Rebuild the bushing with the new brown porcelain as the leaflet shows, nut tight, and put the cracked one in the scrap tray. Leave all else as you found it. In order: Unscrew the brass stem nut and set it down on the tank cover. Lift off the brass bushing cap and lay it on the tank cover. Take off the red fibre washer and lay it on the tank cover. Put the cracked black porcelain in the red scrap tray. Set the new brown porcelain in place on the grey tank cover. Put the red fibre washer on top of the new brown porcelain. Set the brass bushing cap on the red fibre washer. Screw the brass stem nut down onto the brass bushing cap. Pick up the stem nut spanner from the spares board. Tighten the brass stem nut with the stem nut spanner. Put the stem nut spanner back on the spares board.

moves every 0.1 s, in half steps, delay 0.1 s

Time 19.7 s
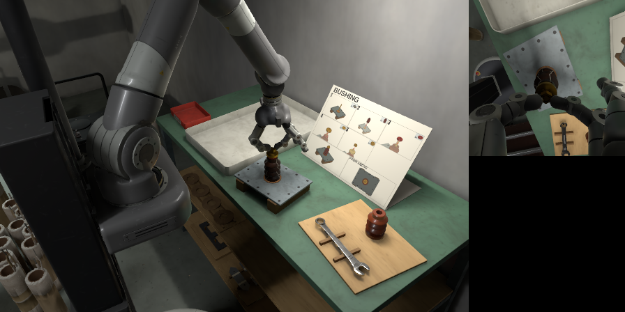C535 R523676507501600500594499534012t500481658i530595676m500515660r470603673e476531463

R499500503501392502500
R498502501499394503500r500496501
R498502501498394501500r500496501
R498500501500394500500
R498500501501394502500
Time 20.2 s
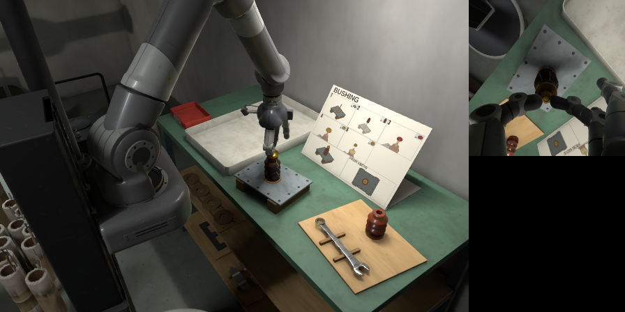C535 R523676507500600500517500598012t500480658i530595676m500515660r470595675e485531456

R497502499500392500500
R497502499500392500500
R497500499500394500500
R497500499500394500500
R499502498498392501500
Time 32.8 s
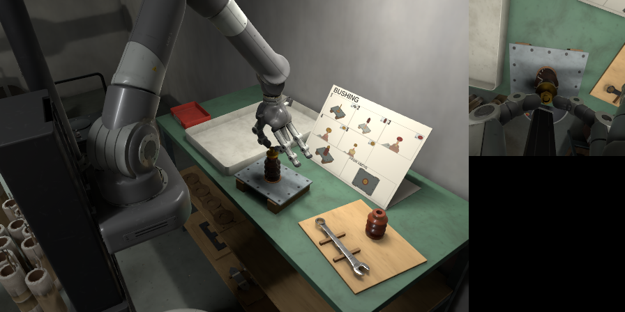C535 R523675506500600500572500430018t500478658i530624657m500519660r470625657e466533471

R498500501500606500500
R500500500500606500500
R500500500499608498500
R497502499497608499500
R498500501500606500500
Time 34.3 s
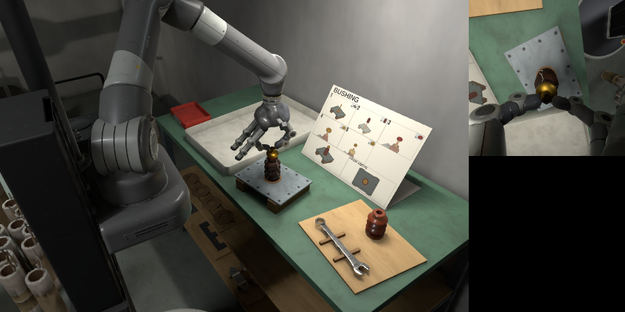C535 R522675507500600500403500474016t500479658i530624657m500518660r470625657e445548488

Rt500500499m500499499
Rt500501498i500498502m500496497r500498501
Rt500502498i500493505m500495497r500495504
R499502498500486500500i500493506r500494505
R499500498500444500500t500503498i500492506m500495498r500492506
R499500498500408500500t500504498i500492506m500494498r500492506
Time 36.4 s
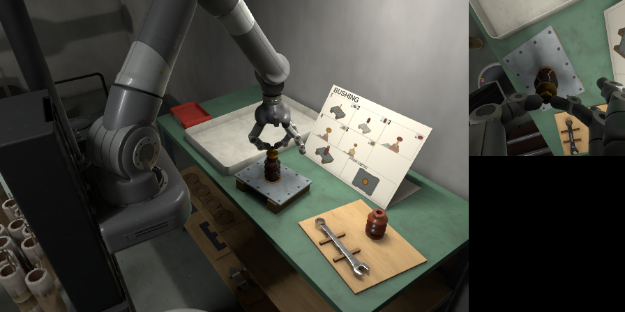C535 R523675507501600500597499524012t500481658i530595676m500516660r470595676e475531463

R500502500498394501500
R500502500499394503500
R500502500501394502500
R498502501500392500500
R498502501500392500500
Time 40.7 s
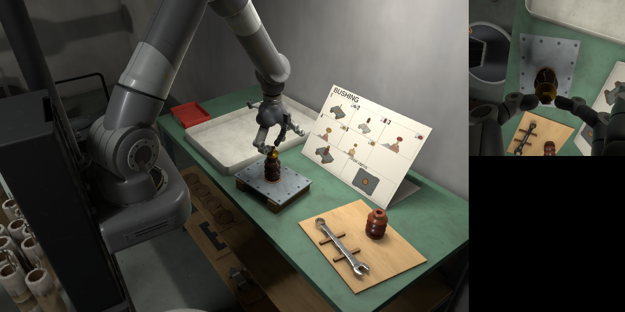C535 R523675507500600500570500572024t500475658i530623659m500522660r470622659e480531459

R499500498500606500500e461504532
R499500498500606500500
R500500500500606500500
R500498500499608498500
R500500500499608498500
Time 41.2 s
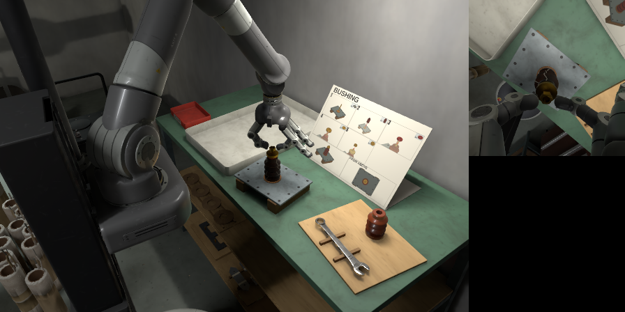C535 R523675506500600500597500476024t500475658i530623659m500522660r470622659e470532467

R497502499500606500500
R499504498500606500500
R499504498500606500500
R498504501500606500500
R498502501500606500500
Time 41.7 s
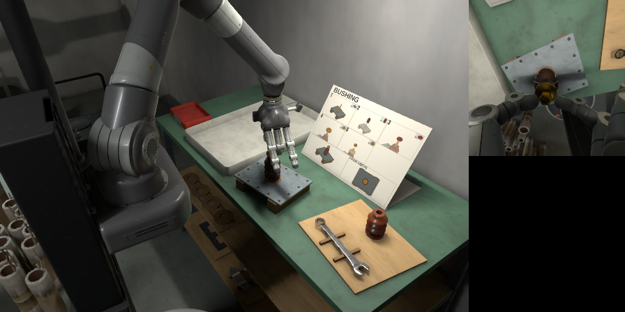C535 R523675506500600500517500401024t500475658i530623659m500522660r470622659e460536476

R500502500500606500500
R500504500500606500500
R500504500497606499500
R499504503498606501500
R499504503500592500500
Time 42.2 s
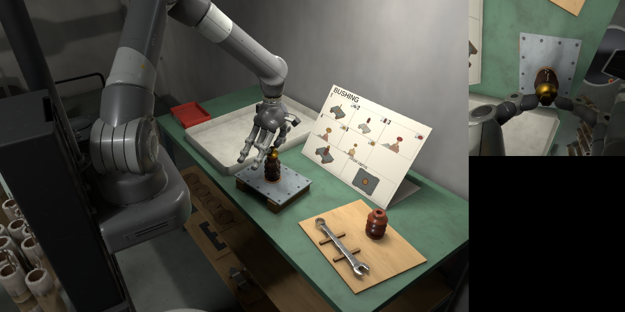C535 R522676506500600500423500436024t500475658i530623659m500522660r470622659e449544485

R502502499499552498500
R501500497
R499500498500500500500
hold
Rt500505500i500502498m500496500r500502498
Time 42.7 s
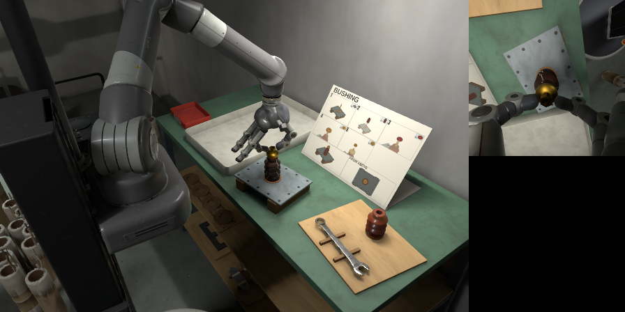C535 R522677507500600500403500475024t500475658i530623659m500522660r470622659e445549489

hold
Rt500505500m500496500
Rt500499500m500496500r500503497
Rm500500501
Rt500500499i500502498m500498499r500503498
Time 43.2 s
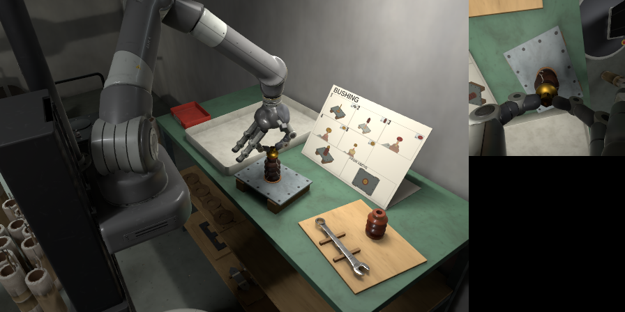C535 R522677507500600500403500474017t500478658i530622659m500518660r470621660e445549489

Rt500503498i500498501m500495497r500499500
Rt500505498i500494505m500493496r500494504
Ri500492506r500492506
Ri500494504m500493497r500492506
Rt500504499i500496503r500492505
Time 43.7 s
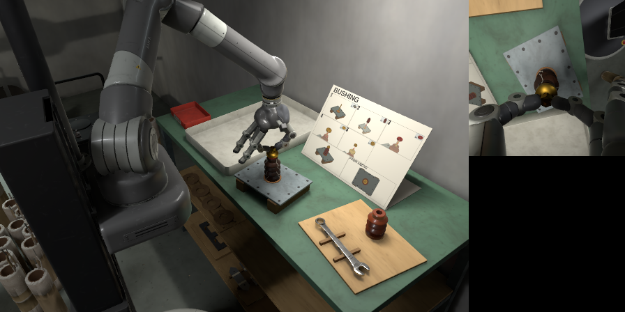C535 R522677507500600500403500474015t500479657i530612668m500517659r470615664e445549489

Ri500499500r500492505
R500500500500488500500t500505498i500501499r500492505
R499500498500448500500r500492505
R499498498500410500500i500495503r500492505
R499498498501398502500r500491504
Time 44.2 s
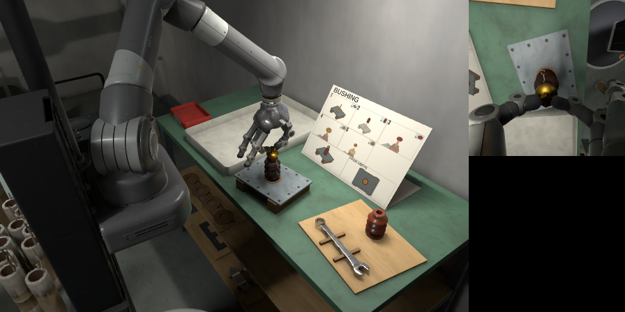C535 R522677507500600500414500449014t500479657i530608670m500517659r470603672e446547488

R499498498501398502500
R500498500500398500500i500497502r500495502
R499500498500398500500
R500498500500398500500
R500498500500398500500i500500499
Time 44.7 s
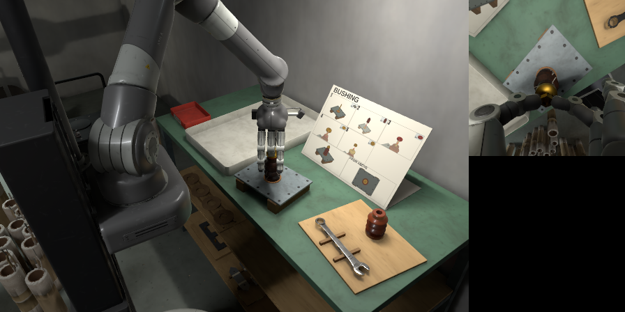C535 R522677506500600500497500400014t500479657i530602674m500517659r470595676e457539479

R500500500500398500500
R500500500501400502500i500500499m500493497
R500498500501400502500i500496502
R500498500500398500500i500494503
R500500500500398500500
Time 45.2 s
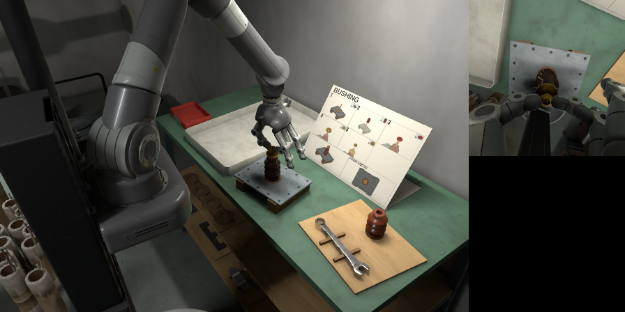C535 R523677506500600500576500435014t500480657i530601674m500517660r470594676e467534471

R500500500500398500500
R500498500501398502500
R500500500501398502500
R498500501500398500500
R498498501500398500500
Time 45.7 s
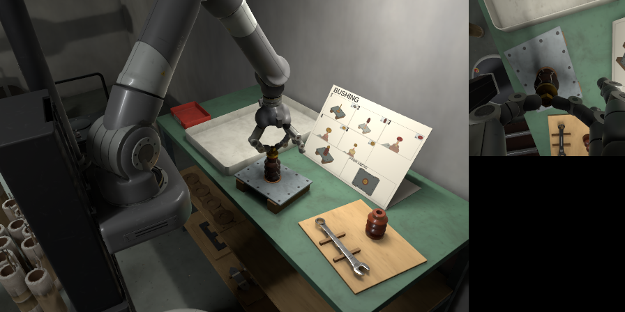C535 R523677507500600500596500529014t500480657i530596676m500517660r470594676e476532463

R498500501500400500500
R498500501500400500500
R498500501500398500500
R498500501498398501500
R498500501498398501500
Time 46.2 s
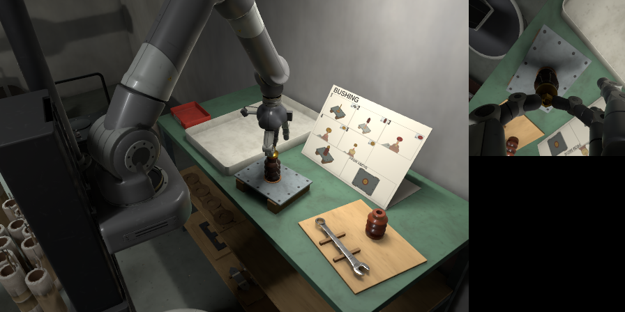C535 R523676507500600500518500598014t500480657i530596676m500517660r470594676e484531456

R498500501500398500500
R498500501500398500500
R497500499500398500500
R497500499500398500500
R497500499500398500500
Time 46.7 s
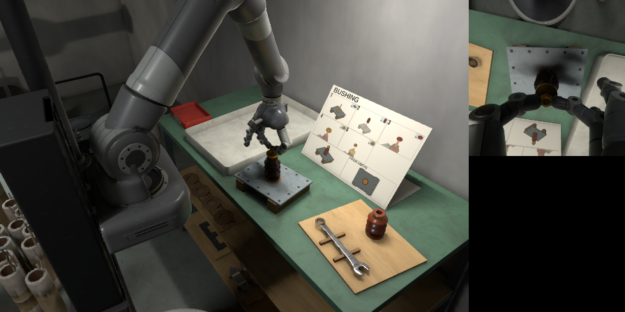C535 R522676507500600500435500576014t500479657i530596676m500517660r470594676e492533449

R497500499500400500500
R497500499498400501500
R499500498498398501500
R499500498500398500500
R499500498500398500500
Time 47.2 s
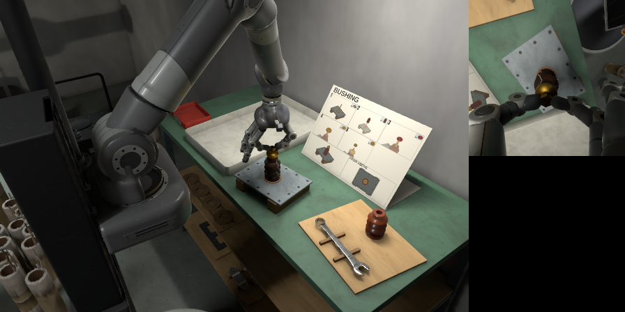C535 R522676507500600500403500477014t500479657i530596676m500517660r470594676e500535442

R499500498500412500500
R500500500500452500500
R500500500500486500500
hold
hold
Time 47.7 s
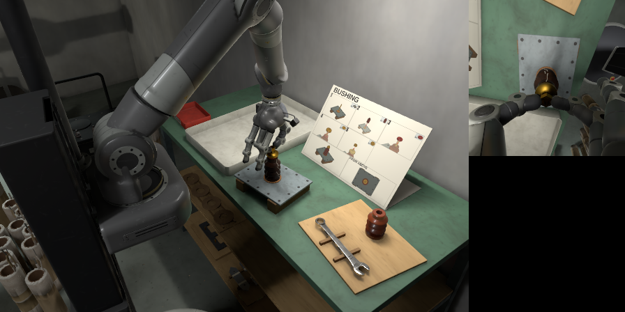C535 R522676506500600500427500431014t500479657i530596676m500517660r470594676e504538439

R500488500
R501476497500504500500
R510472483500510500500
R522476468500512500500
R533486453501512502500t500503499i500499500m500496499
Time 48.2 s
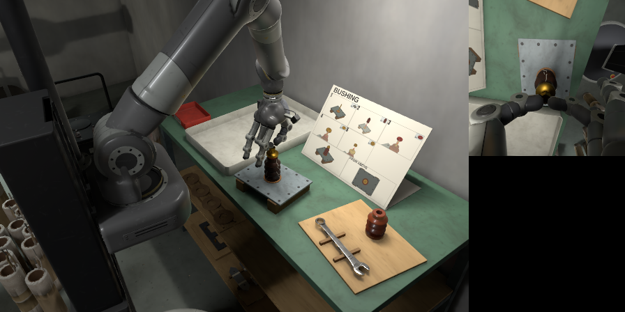C535 R524671504500600500424500435005t500483656i530596676m500511657r470594676e503535436

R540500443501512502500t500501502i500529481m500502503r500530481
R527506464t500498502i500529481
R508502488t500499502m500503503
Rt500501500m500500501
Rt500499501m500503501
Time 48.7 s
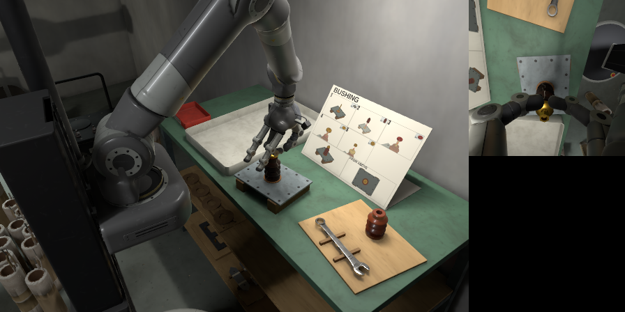C535 R530671495500600500420500440006t500483658i530623658m500512660r470623658e504533429

R502498499500510500500t500492500i500501499m500510500
R500494500500526500500m500510500
R497490503500544500500
R496490506500562500500
R493492509500574500500
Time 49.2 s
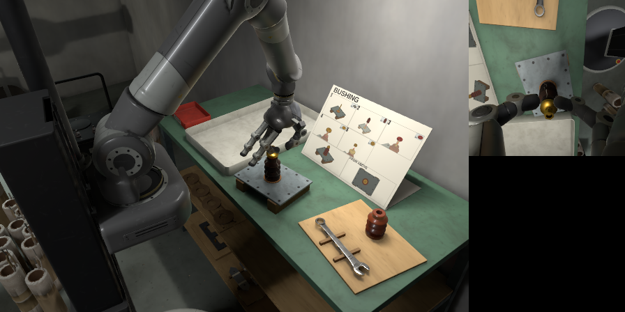C535 R530670496500600500410500457021t500477658i530624657m500521660r470624657e502532430

R491494514500578500500
R488496518500580500500
R487500520500582500500
R488502520498580501500
R488500520498580501500
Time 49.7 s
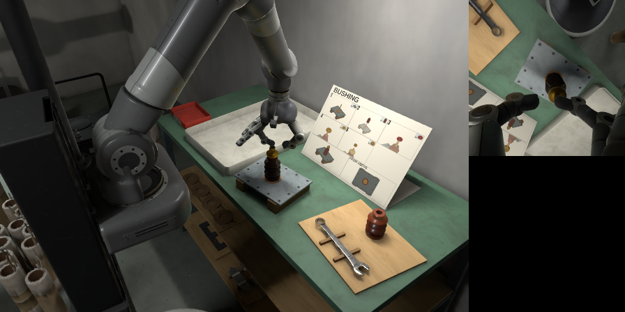C535 R527669500500600501408500538023t500476657i530624657m500522660r470624657e496529437

R486500518500580500500
R486500518499580498500
R486502518500576500500
R488504518500570500500
R492516512500550500500
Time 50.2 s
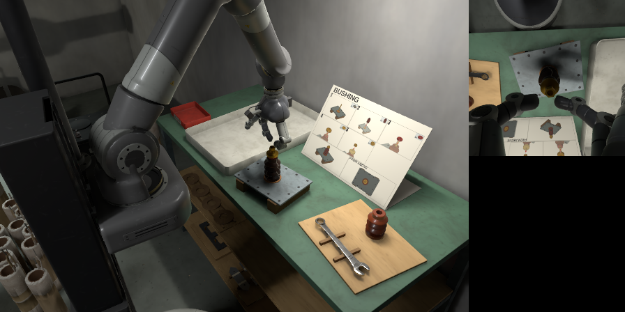C535 R523669506500600500460500592023t500476657i530624657m500522660r470624657e489529446

R496528506500526500500
R499532503500510500500
R500526500
R499516498
hold
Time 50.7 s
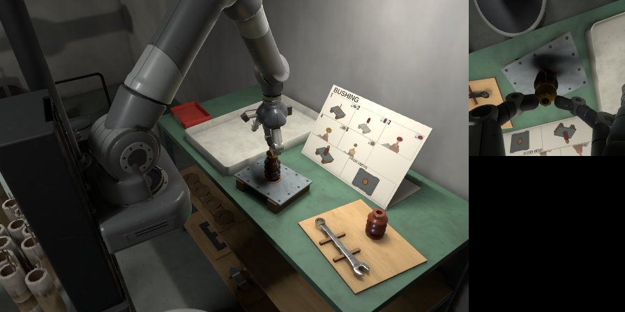C535 R522676507500600500478500598023t500476657i530624657m500522660r470624657e490532451

hold
hold
Rt500506500m500495500
hold
Rm500495500
Rt500499500m500495500
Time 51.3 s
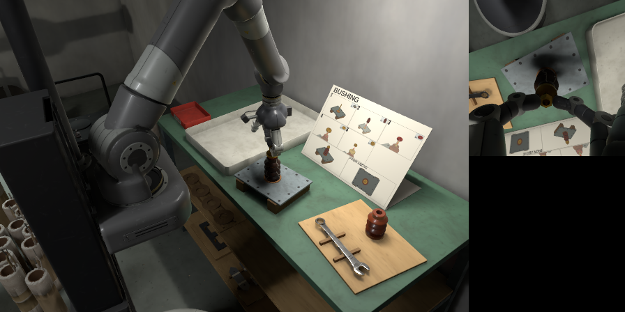C535 R522676507500600500478500597016t500479658i530624657m500518660r470624657e490532451

Rt500500499m500498499
Rt500502498i500496504m500496497r500496503
Rt500505497i500493506m500494496r500493506
Ri500493506r500492506
Rt500505498i500492506m500493497r500492506
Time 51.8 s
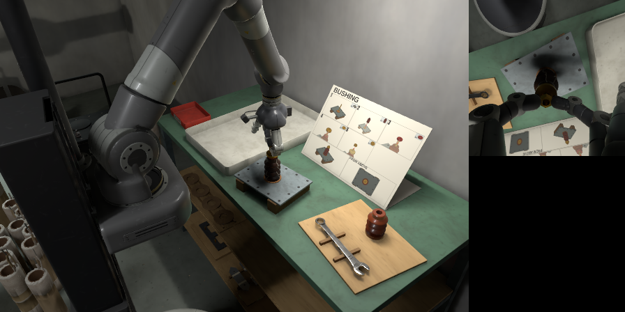C535 R522676507500600500478500597015t500479657i530620661m500517659r470619661e490532451

Ri500492506r500492506
Ri500492506r500492505
Ri500492505r500492505
R500498500500488500500t500505498i500492505r500492505
R502498499500446500500i500493504r500492505
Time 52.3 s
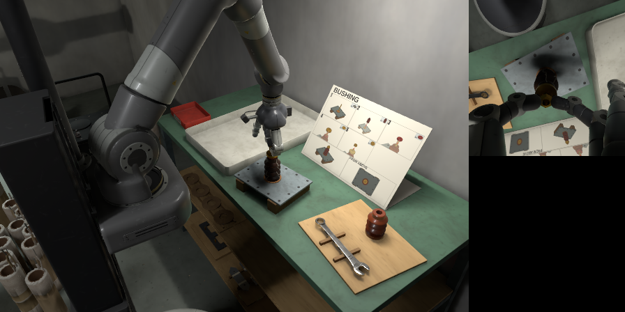C535 R522676507500600500476500597014t500479657i530608670m500516660r470607669e490532451

R502500499500408500500i500493504r500492504
R502500499500396500500i500494503r500492504
R500500500500394500500
R497502497500394500500i500496502r500496502
R498502494500394500500
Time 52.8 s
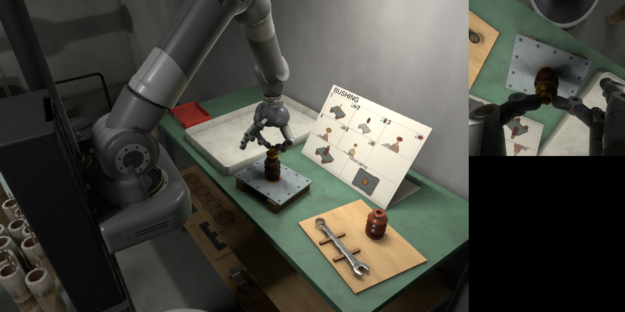C535 R523676507500600500410500543014t500480657i530599674m500517660r470596675e496534446

R501502497500394500500t500504499i500496501
R502502499500394500500
R501502497500394500500
R502502495500408500500
R503502497501450502500
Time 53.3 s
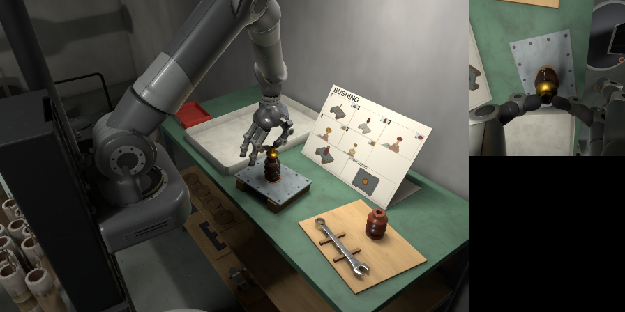C535 R522676507501600500412501453015t500480657i530595676m500518660r470595676e503537439

R502502499501486502500
hold
hold
R502492499500504500500
R503480497
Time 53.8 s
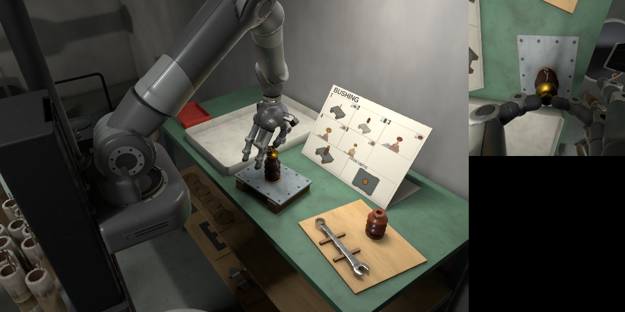C535 R522675507500600500425500434013t500480657i530595676m500517659r470595676e505538437

R511474485500508500500i500500501m500492497
R522474470500512500500t500504499
R533486453500510500500t500504499m500496499
R538500444500510500500t500501501i500529481m500503503r500530481
R527506464t500499501i500529481m500502503r500529481
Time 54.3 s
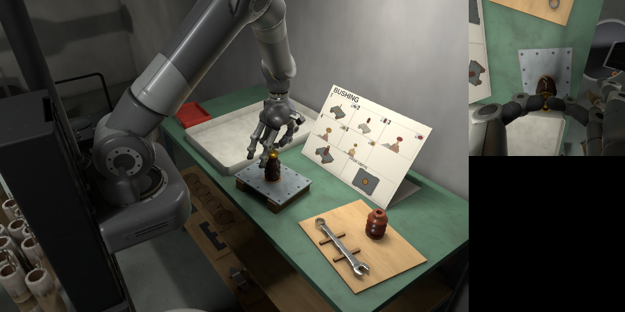C535 R527670500501600500420501440001t500484656i530595676m500509657r470595676e503534431

Rt500500502i500517488m500504503r500518488
Rt500501501i500508493m500502501r500505495
R500500500t500499500m500503500r500505496
R501498497500510500500t500490500m500511500
R500494500500526500500m500511500r500503497
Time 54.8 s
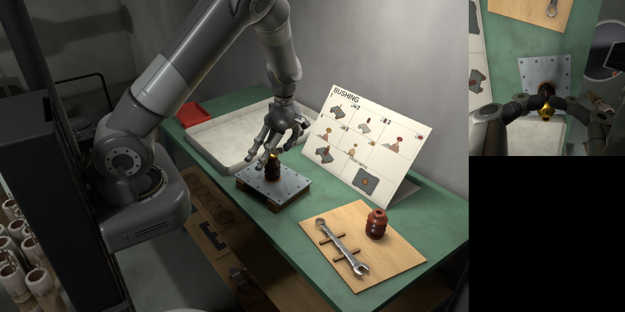C535 R531671495500600500418500443006t500484658i530624658m500513660r470620661e504534429

R497492503500546500500r500504496
R496490506500564500500r500504496
R494492511500574500500r500503497
R489496515500580500500r500503497
R486500518500582500500
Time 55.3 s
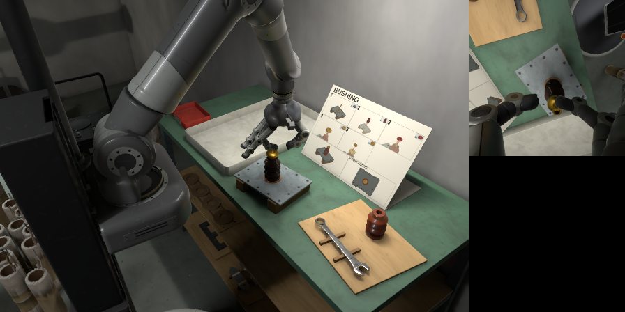C535 R529669497500600500400500495026t500475658i530624657m500524660r470620661e500531432

R487500520500582500500r500503497
R486500518500580500500r500503497
R486500518500580500500r500506494
R486500518500582500500
R486500518500582500500
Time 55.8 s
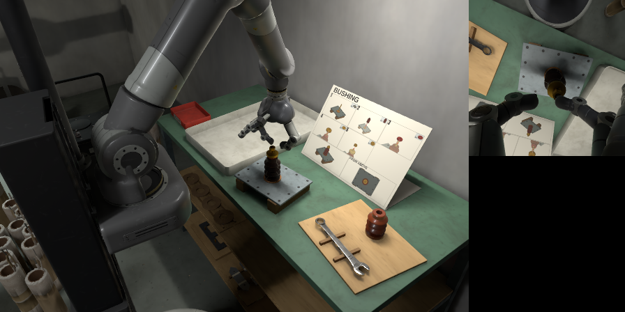C535 R526669503501600500427500568026t500474658i530624657m500524660r470618663e494529441

R488502518500578500500
R490506517501570502500
R492516512501552502500
R496528506500528500500
R497530503500510500500
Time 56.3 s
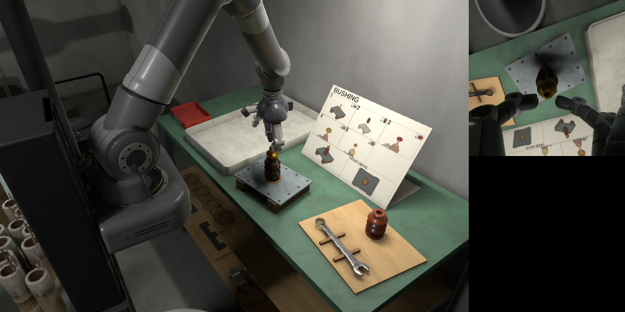C535 R523672507500600500481500598026t500474658i530624657m500524660r470619662e489530448

R498526501500502500500
R499516498
hold
hold
hold
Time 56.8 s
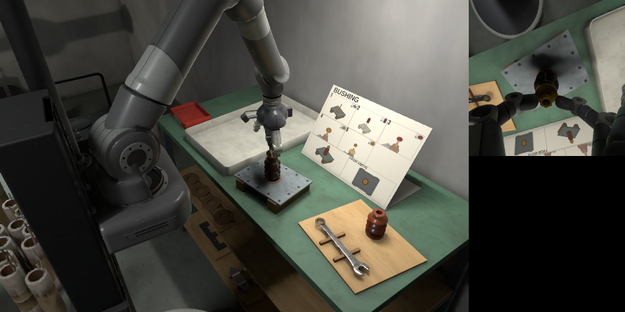C535 R522676507500600500484500599026t500474658i530624657m500524660r470619662e491532451

Rt500502500m500498500
Rt500505500m500495500
hold
Rt500504500m500495500
Rt500498500m500495500
Rt500498500m500495500
Rt500501499i500499501m500498499r500505495
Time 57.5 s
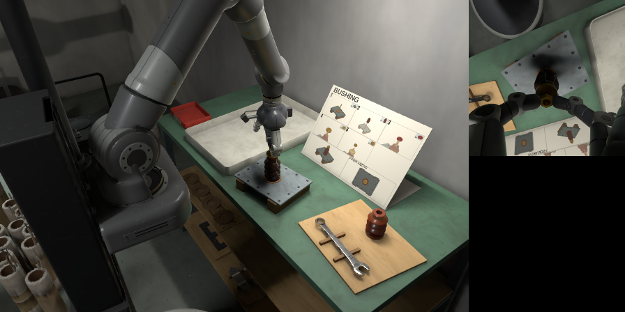C535 R522676507500600500484500599017t500478658i530624657m500518660r470619662e490532451

R500500500t500505497i500494505m500495496r500502498
Rt500508496i500493506m500491494r500498502
Ri500492506r500495504
Rt500507497i500492506m500490495r500494504
Ri500492506r500494504
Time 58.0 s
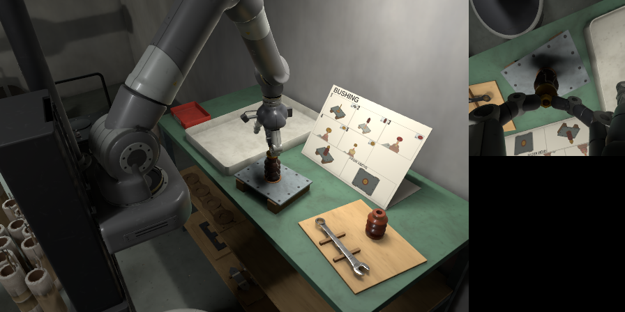C535 R522677507500600500484500599014t500479657i530618662m500516659r470616665e491532451

Ri500492505r500494504
Ri500492505r500493504
Ri500492505r500493504
R500498500500470500500i500492505r500495503
R500498500500428500500t500507497i500492504r500494503
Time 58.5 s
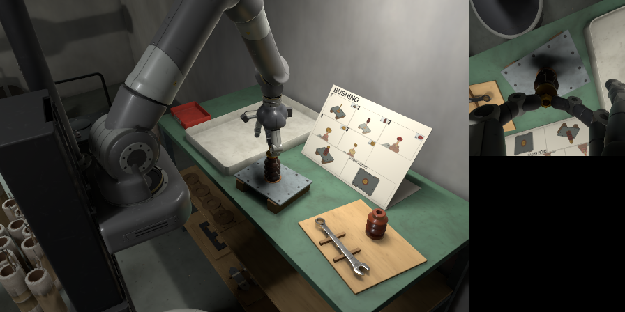C535 R522677507500600500484500599014t500479657i530606671m500516659r470605672e491532451

R500498500500406500500i500493503
R500498500500402500500i500494503
R500500500500402500500m500488495r500496501
R497500497500400500500
R496500495500400500500m500488494r500497501
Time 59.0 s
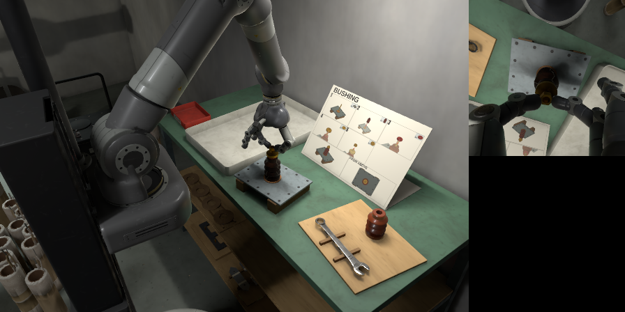C535 R523676507500600500421500562015t500479657i530596676m500517660r470599675e497534446

R499500496500402500500
R500500500500402500500
R500500500500402500500
R500502496500432500500
R504502494500474500500
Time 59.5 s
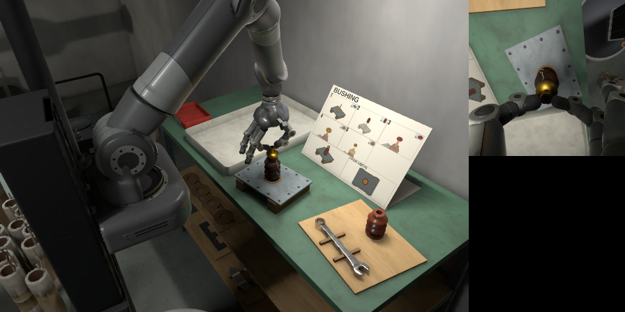C535 R522676508500600500408500462014t500479657i530595676m500517660r470595676e503537439

hold
hold
hold
R502500499500500500500
hold
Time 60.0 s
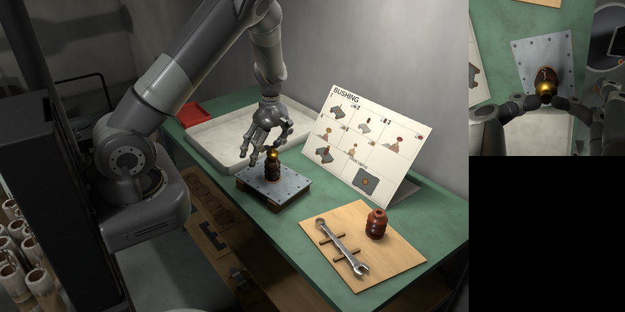C535 R522676507501600500413501451014t500479657i530595676m500517659r470595676e504537439

hold
hold
R500500500500500500500
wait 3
Rt500505498m500490496
Rt500502499m500496498
Rt500499500m500501500
Rt500498500m500502500
Rt500497500m500503500
Rt500496500m500503500
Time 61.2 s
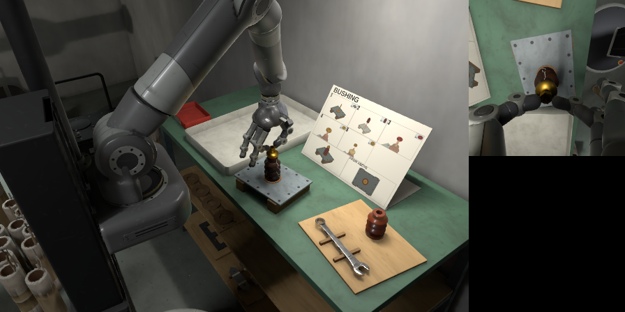C535 R522675507501600500413501450016t500478658i530595676m500518660r470595676e504537439

hold
Ri500509496m500502500r500508496
Ri500517491m500502500r500519490
Rt500500501i500521487r500520488
Ri500518487r500517488
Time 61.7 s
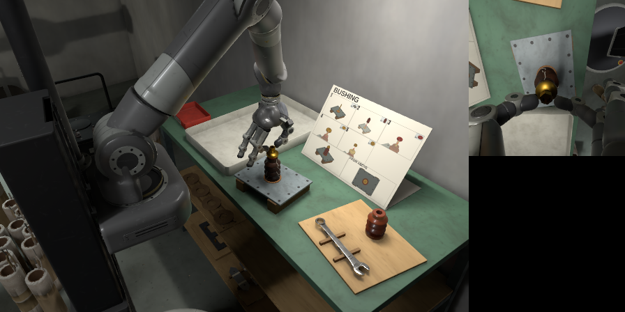C535 R522676507501600500413501450024t500475657i530607671m500522660r470608670e504537439

R501502497500514500500r500512491
R505502496501530502500i500508493r500508493
R503502497501546502500i500505496r500505496
R503502497500562500500
R501502497500568500500r500504496
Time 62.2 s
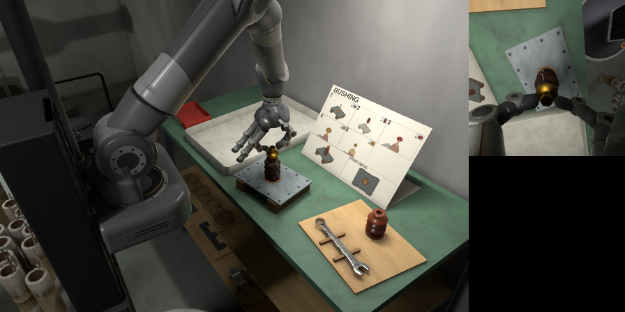C535 R522676507500600500405500470024t500475658i530623658m500522660r470622660e503537439

R500502500500568500500r500502498
R500502500500556500500r500502498
R501502497500538500500r500503497
R501500497500520500500
hold
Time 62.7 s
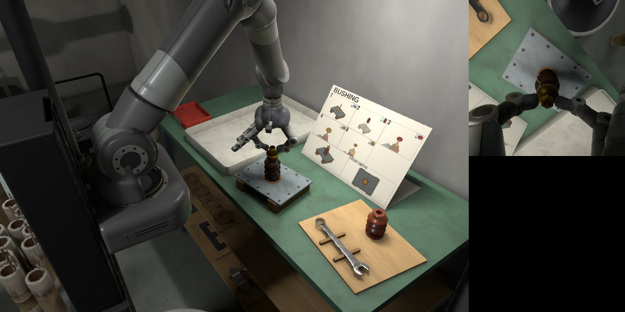C535 R523677506500600500403500525024t500475658i530624657m500522660r470623659e500535443

hold
hold
R499500503t500505499m500495500r500502498
R497498503
R497498503t500505500m500495500
Rm500495500
